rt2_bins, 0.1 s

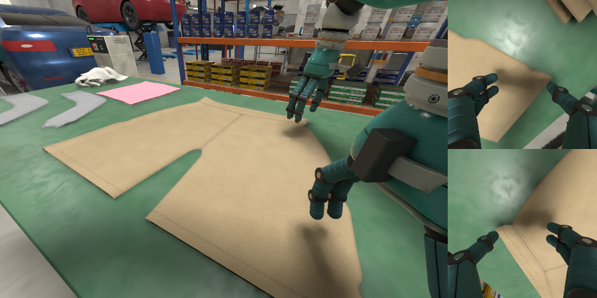R 638 -218 874, 3 7 -100, -63 77 4, 80, tips 0 -49 146, 12 48 147, -12 48 147. L 281 -128 871, 0 0 -100, -100 -3 0, 81, tips 0 49 145, 12 -49 147, -12 -48 147. Base. Head 0 34. Camera 197 0 1050, 83 0 -56, 0 -100 0

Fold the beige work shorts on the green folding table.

0 127 128 128 127 127 141 92 128 128 128 128 128 128 128 128 128 128 128 128 128 128 118 93 128 128 128 128 128 128 128 128 128 128 128 128 128 128
